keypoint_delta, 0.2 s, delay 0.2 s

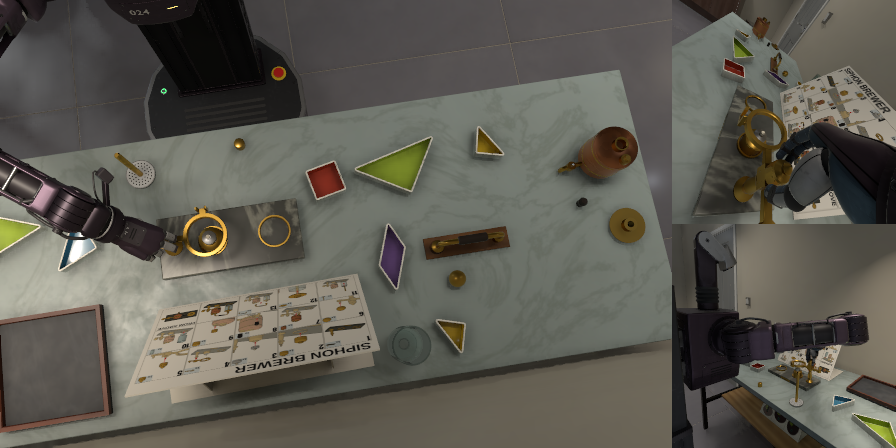R -338 1133 173, -1 100 1, 93 1 -35, 31, tips 13 17 104, 20 61 105, 5 61 105, -8 34 56, -18 33 50. Base. Camera 1266, 0 98 18, 100 0 0

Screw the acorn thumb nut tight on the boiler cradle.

R499501500506500462496499535t500501500m500500500r500500500l500500500 B500500500
